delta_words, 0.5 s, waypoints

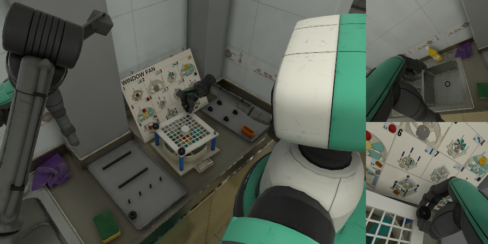R 28 811 950, -2 100 0, -44 -1 90, 20, tips 14 29 124, 25 63 125, 6 64 125, -10 40 61, -21 39 55. L -228 332 339, 0 100 0, 87 0 -49, 96, tips 15 12 123, 21 -106 124, 4 -106 125, -13 -107 122, -28 -104 102. Base. Camera 1719, 0 69 73, 100 -1 0

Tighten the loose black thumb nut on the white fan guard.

R away 2 tipnear 1 cw 63 close 15t502515496i498492497m500493497r500501497l500501498 L right 0
